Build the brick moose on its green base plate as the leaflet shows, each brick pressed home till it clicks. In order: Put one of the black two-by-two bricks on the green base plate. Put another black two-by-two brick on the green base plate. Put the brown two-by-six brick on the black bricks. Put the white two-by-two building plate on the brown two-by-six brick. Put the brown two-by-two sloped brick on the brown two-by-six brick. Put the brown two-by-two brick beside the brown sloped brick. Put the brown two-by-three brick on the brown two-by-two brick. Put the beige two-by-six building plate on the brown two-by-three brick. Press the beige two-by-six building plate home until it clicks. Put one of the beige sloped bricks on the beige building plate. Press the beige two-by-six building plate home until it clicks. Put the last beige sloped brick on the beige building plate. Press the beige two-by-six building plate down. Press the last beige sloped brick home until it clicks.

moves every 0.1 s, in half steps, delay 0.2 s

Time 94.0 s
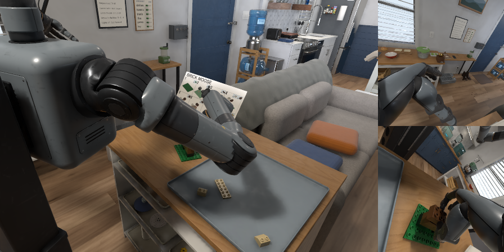C530 R501636461489596527401493487014t517524608i526566610m506545564r486543557e529582367 L374539496557567547567495426096t517513622i529394623m506393625r482393621e295548415

R502502498
R500504500
R500504500
hold
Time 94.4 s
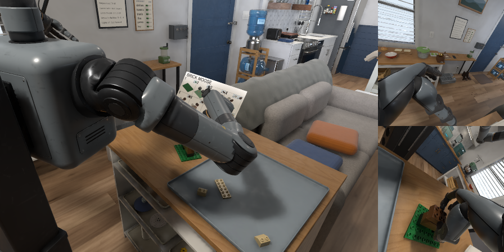C530 R502636460489596528401493487014t517524608i526566610m506545564r486543557e529582367 L374539496557567547567495426096t517513622i529394623m506393625r482393621e295548415

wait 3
R500506500
R500510500
R500514500
R500518500
R500518500
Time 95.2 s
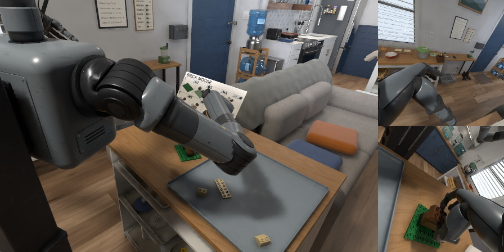C530 R501637460489595528401493487014t517524608i526566610m506545564r486543557e528582367 L374539496557567547567495426096t517513622i529394623m506393625r482393621e295548415

R500520500
hold
hold
hold
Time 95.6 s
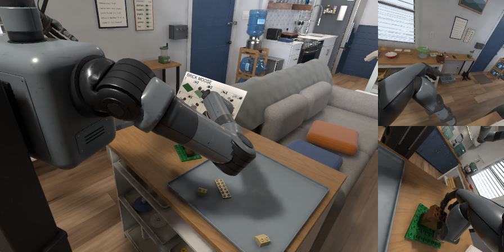C530 R501638460489595528401493486014t516525607i526566609m506545564r486543557e528583367 L374539495557567547567495426096t517513622i529394623m506393625r482393621e295548415

R500512500
R500506500t503517494i499483491
R500504500t501506498i500494497
R500502500t500499500i500501500
R500500500t500498500i500501500
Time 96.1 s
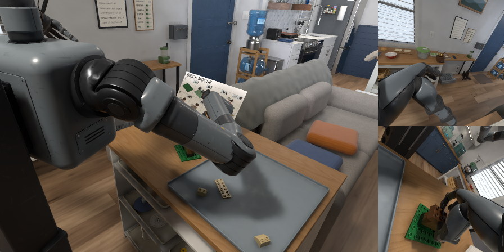C530 R501637460489595528401493487014t516524607i526566609m506545564r486543557e528583367 L374539496557567547567495426096t517513622i529394623m506393625r482393621e295548415

Rt500497500i500502500
R500498500t500497500i500502500
R500492500t500494500i500507500m500500502r500499501
R500484500t501492501i501508500m500499505r500499505
R500476500t501496500m500500506
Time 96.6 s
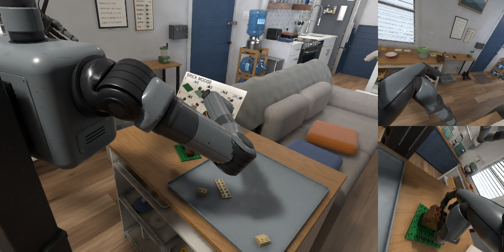C530 R501637460489596527401493487018t516522607i526569610m506545564r486543557e528583367 L374539496557567547567495426096t517513622i529394623m506393625r482393621e295548415

R502472496m500500506r500499505
R505470489500500498500m500500506r500499505
R516474474497502492500i500500499m500499505r500499505
R526480455495504488500
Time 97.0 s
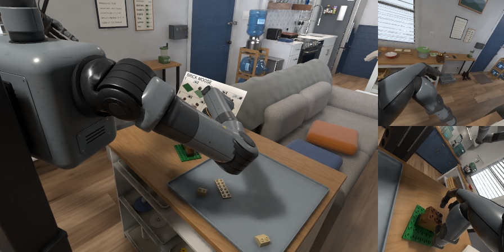C530 R502633460489596528401493487028t517516608i527576610m506544570r487541562e529581366 L374539496557567547567495426096t517513622i529394623m506393625r482393621e295548415

R539488430494506482500e524462435
R550494413494506480500e524450419
R555504404492506483500
R557516404491506487500
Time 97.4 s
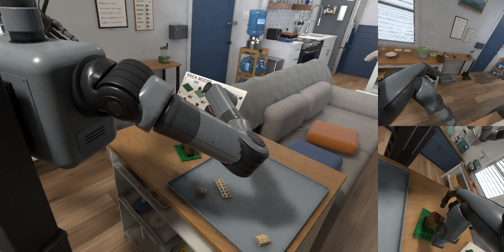C530 R508628450499597525401501490027t517516607i527576609m506543574r487540566e533575357 L374539496557567547567495426096t517513622i529394623m506393625r482393621e295548415

R557532408487506495500
R558544412484504504500
R556550416481504510500
R551550425479504510500
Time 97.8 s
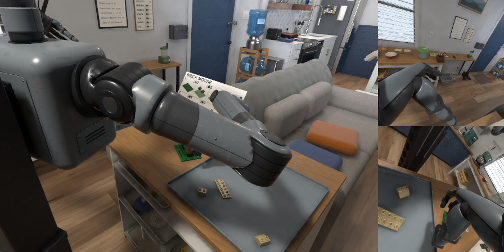C530 R520632429509598519401510494027t517516607i527576609m506543574r487540567e536565339 L374539496557567547567495426096t517513622i529394623m506393625r482393621e295548415

R540546440481502510500
R528540455485502508500
R516528476490502503500
R507520491
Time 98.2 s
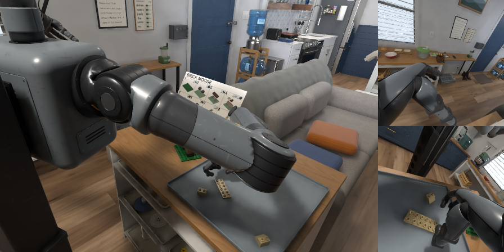C530 R532643411501600503400501496027t517516607i527576609m506543574r487540567e534565335 L374539496557567547567495426096t517513622i529394623m506393625r482393621e295548415

R502510498
hold
hold
hold
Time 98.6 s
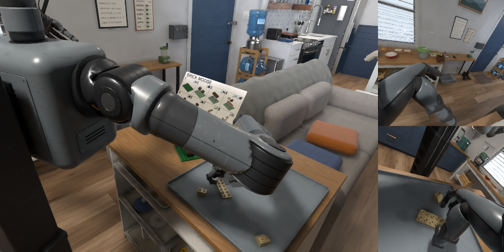C530 R533647409500600501400500496027t517516607i527576609m506543574r487540567e534566336 L374539496557567547567495426096t517513622i529394623m506393625r482393621e295548415

hold
R500508500
R502518502498500502500
R504528502
R504534502
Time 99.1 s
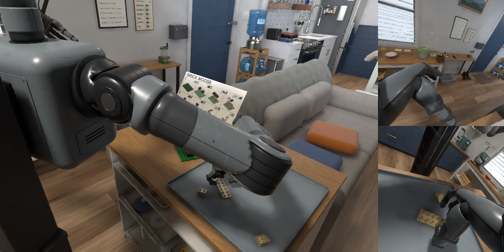C530 R533648409500600500400500496027t517516607i527576609m506543574r487540567e534567336 L374539496557567547567495426096t517513622i529394623m506393625r482393621e295548415

R502530502
R500520500
hold
R500502500
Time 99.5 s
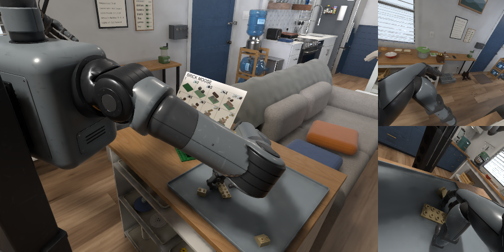C530 R534655409499600500400499496027t517516607i527576609m506543574r487540567e533571338 L374539496557567547567495426096t517513622i529394623m506393625r482393621e295548415

hold
Ri500500501
Rt501503500i500498501
Rt500505501i499496501
R502500500t500505500i499495500
Ri500495500
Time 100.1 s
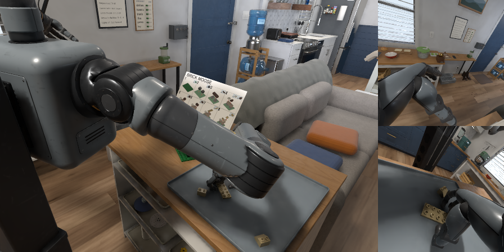C530 R534655409499600500400499496025t517518607i527576609m506543574r487540567e533572339 L374539496557567547567495426096t517513622i529394623m506393625r482393621e295548415

R500502500t500502500i500495500
R500502500t500502500i499495500
Rt500502500i500495500
Rt500503500i500495500
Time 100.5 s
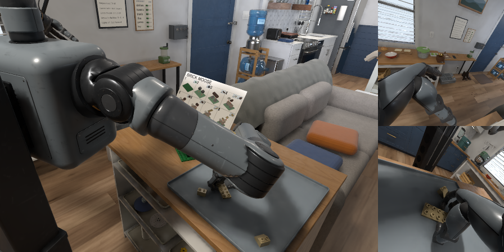C530 R534655409499600500400499496018t517522607i526569609m506543574r487540567e533572339 L374539496557567547567495426096t517513622i529394623m506393625r482393621e295548415

Ri500497499
Rt501510497i499490496m500500498r500500498
Rt502518493i499483491m500500497r500500497
Rt503521492i499481489
Rt503523491i498479488m500500497r500500497
Ri498478488m500500497r500500497
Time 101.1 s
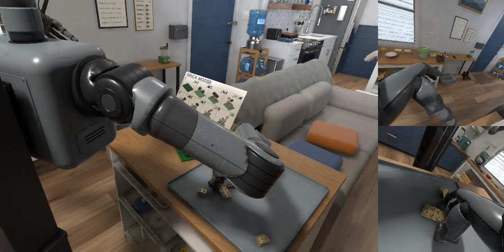C530 R534655409500600500400500496014t517524607i526566609m506543572r487541564e533571338 L374539496557567547567495426096t517513622i529394623m506393625r482393621e295548415

R500496500m500500497
R500486500m500500497r500500497
R498472500
R496460502502504500500m500500497r500500497
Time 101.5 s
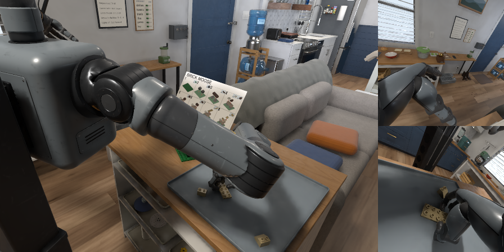C530 R534654409500600500400500496014t516524608i526566609m506544569r487541561e533571338 L374539496557567547567495426096t517513622i529394623m506393625r482393621e295548415

R489452515504514498500
R479446532508526495500t504523489m500500497r500501498e506466477
R467448552513544493500
R457450571518560494500
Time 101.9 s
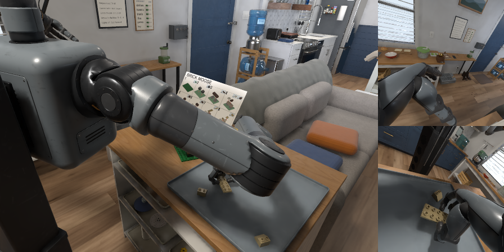C530 R533647411501600501400501501014t516524608i526566609m506544566r487541558e534567335 L374539496557567547567495426096t517513622i529394623m506393625r482393621e295548415

R448454584518572498500m500501499r500501499
R443454592518580502500
R441458596513580509500
R441464596507578513500e481566516
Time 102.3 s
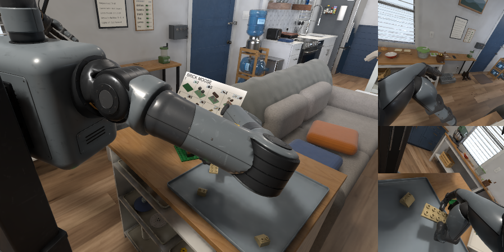C530 R524636425508599510409503542013t516525608i526566609m506544564r487542557e534562330 L374539496557567547567495426096t517513622i529394623m506393625r482393621e295548415

R443474598502578516500e467604535
R447482596498576516500e460612558
R456494581493564513500
R466506562491550509500
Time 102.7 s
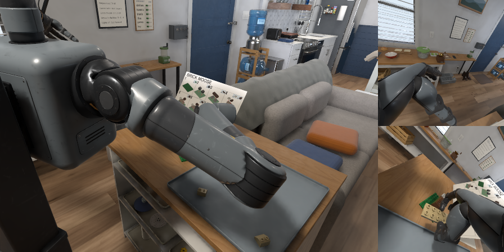C530 R512628446505599509448495586014t516525608i526566610m506545564r486542557e530574334 L374539496557567547567495426096t517513622i529394623m506393625r482393621e295548415

R478512538494532505500
R488514519498516502500
hold
hold
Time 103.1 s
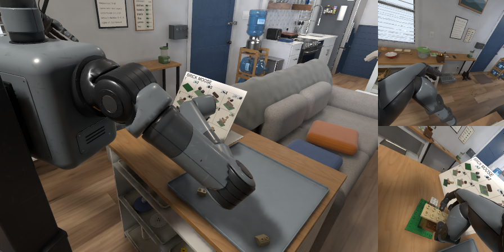C530 R504629459500600502484498599013t515525608i526566609m506545564r486542557e523589346 L374539496557567547567495426096t517513622i529394623m506393625r482393621e295548415

hold
hold
Rt506522489r500501500
hold
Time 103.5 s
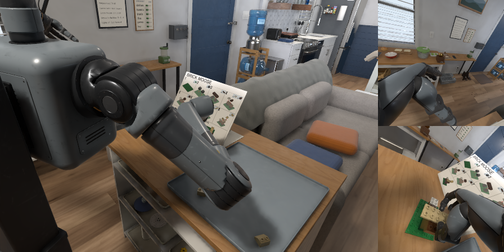C530 R503630460500600502486498599013t515525608i526565609m506545564r486542557e522590347 L374539496557567547567495426096t517513622i529394623m506393625r482393621e295548415

hold
R498506502494500499500
R496512502490500497500
R496516504492500499500
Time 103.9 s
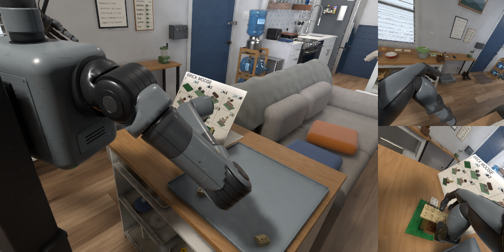C530 R503630460500600502486498599013t515525609i526565609m506545564r486543557e522590347 L374539496557567547567495426096t517513622i529394623m506393625r482393621e295548415

R496516502496500498500
R498514500
R500508500500500500500
Rt506523489
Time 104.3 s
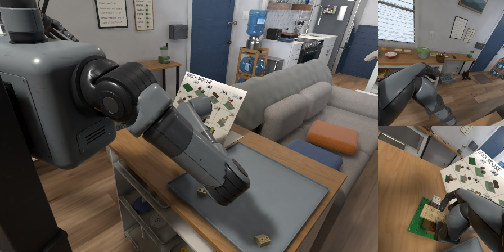C530 R502633460501600496486504599013t515525609i526565609m506545564r486543557e522591350 L374539496557567547567495426096t517513622i529394623m506393625r482393621e295548415

hold
hold
hold
hold
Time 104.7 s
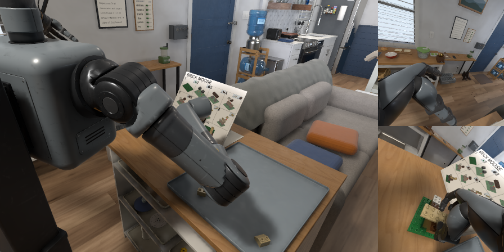C530 R502633460501600496486504599013t515525609i526565609m506545564r486543557e522591350 L374539496557567547567495426096t517513622i529394623m506393625r482393621e295548415

R500500498
R500498498
R500496500500496500500
R500496498500494500500
R500500498t507523488
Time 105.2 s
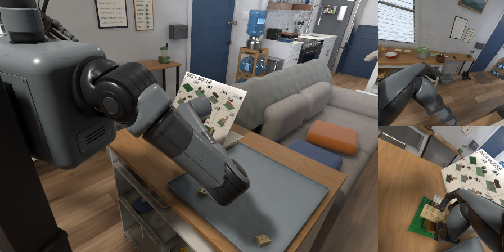C530 R502633460501600496485504599013t516525609i526565610m506545564r486543557e523590350 L374539496557567547567495426096t517513622i529394623m506393625r482393621e295548415

R500504500
R500504500
hold
hold
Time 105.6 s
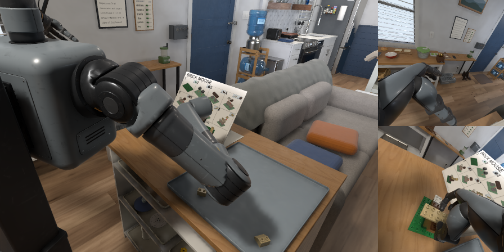C530 R502633460501600496483504599014t516525609i526566610m506545564r486543557e523590350 L374539496557567547567495426096t517513622i529394623m506393625r482393621e295548415

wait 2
R500502500500498500500
R502502502
R502502502500498500500
R502504502
R502506502
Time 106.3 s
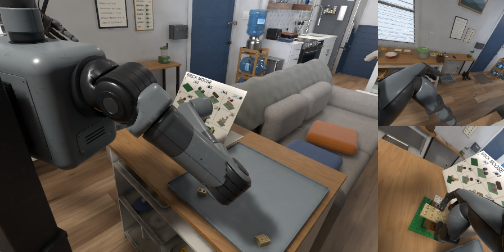C530 R502634460501600496482504598014t516525609i526566610m506545564r486543557e523590350 L374539496557567547567495426096t517513622i529394623m506393625r482393621e295548415

R502508500
R502512500
R502514500
hold
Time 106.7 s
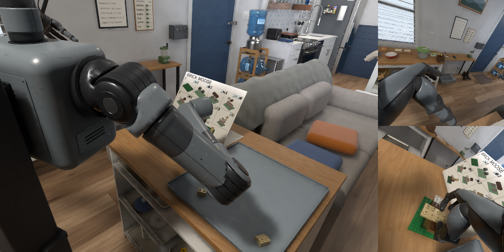C530 R503634460501600496482504598014t516525609i526566609m506545564r486543557e523590350 L374539496557567547567495426096t517513622i529394623m506393625r482393621e295548415

R502510500
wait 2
R502506500
R502504500t505518492i499483491
R502502500t502506498i500494498
Rt500499500i500501500
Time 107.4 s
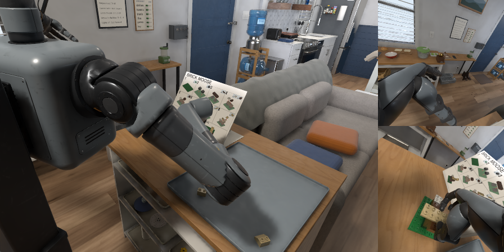C530 R503634460501600496482504598014t516525609i526566610m506545564r486543557e523590350 L374539496557567547567495426096t517513622i529394623m506393625r482393621e295548415

Rt500498500
R500500500t500497500i500503500
R500490500t500497500i500503500
R500480502t500494500i501507500m500500502r500499501
R499480506t501493500i501509500m500500506r500499505
R495486513502498500500t501495499
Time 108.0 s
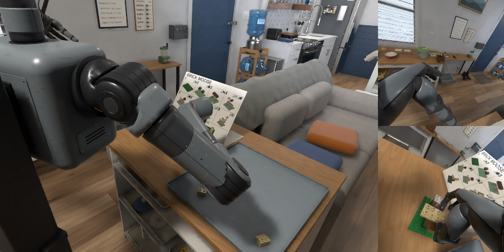C530 R503634460501600496482504598017t516522609i526568610m506545564r486543557e523590351 L374539496557567547567495426096t517513622i529394623m506393625r482393621e295548415

R493496527504498502500i500503499m500500506r500499505
R491506535506500501500m500500505r500499505
R492516525m500499505
R497520508502500502500r500499504
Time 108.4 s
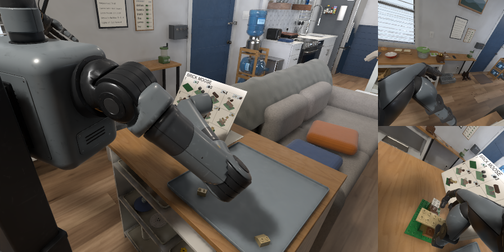C530 R502631463501600497481503598028t517516608i527576609m506544570r487542561e523590353 L374539496557567547567495426096t517513622i529394623m506393625r482393621e295548415

R500518502m500500502
R500520498t500501500
R500522500500500500500
hold
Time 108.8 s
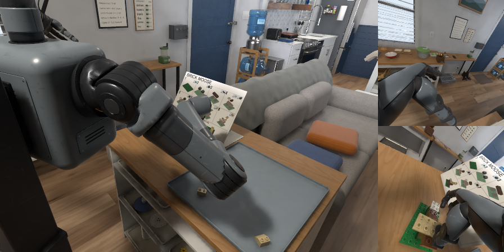C530 R501633467500600500481500598027t517516607i527576609m506543574r487540566e522592356 L374539496557567547567495426096t517513622i529394623m506393625r482393621e295548415

Rt501500501
hold
Rt502500501
hold
R502520500
R502516500t502499501
R502510502
